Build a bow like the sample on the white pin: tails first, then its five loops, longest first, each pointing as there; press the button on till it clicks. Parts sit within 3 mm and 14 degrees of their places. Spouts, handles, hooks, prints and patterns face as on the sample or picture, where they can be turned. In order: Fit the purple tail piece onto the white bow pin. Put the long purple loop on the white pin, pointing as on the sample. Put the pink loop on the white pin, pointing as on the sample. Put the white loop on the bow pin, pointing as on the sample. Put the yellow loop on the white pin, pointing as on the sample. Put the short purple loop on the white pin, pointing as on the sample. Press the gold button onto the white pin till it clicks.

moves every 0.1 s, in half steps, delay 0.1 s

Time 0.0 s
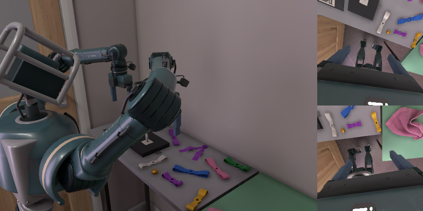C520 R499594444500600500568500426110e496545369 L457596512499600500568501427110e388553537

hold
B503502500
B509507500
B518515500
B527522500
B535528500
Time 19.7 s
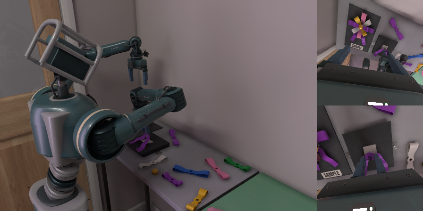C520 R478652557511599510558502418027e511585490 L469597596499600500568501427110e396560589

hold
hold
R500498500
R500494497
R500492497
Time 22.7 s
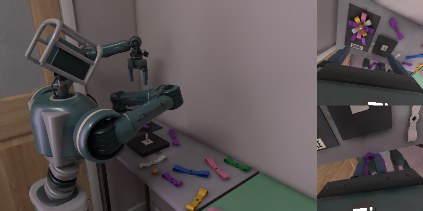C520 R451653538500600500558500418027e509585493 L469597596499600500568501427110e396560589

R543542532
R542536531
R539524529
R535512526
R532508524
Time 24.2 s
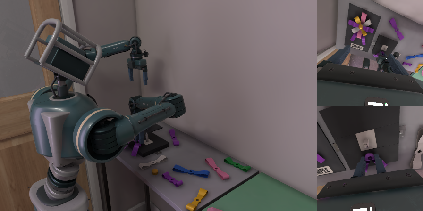C520 R470663551500600500558500418027e511592492 L469597596499600500568501427110e396560589

hold
hold
R500500500
hold
hold
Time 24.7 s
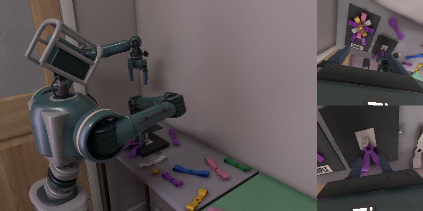C520 R469662551500600500558500418046e511592491 L469597596499600500568501427110e396560589

hold
hold
hold
hold
hold
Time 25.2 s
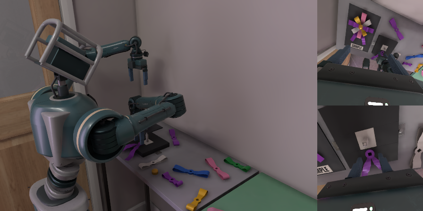C520 R469662551500600500558500418046e511592491 L469597596499600500568501427110e396560589

hold
hold
hold
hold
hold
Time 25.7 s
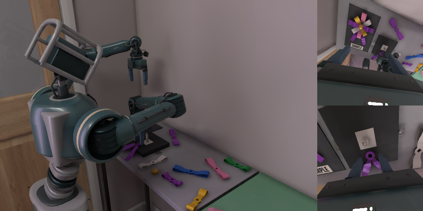C520 R469662551500600500558500418046e511592491 L469597596499600500568501427110e396560589

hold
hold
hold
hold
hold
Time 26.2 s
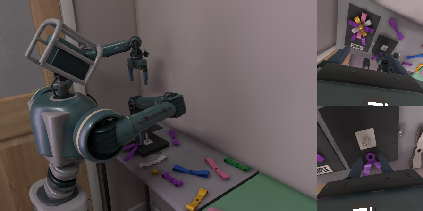C520 R469662551500600500558500418046e511592491 L469597596499600500568501427110e396560589

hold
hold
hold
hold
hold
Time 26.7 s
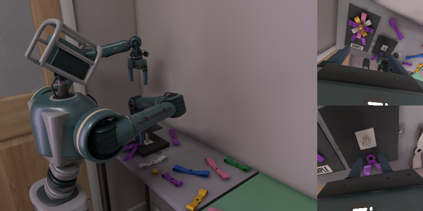C520 R469662551500600500558500418046e511592491 L469597596499600500568501427110e396560589

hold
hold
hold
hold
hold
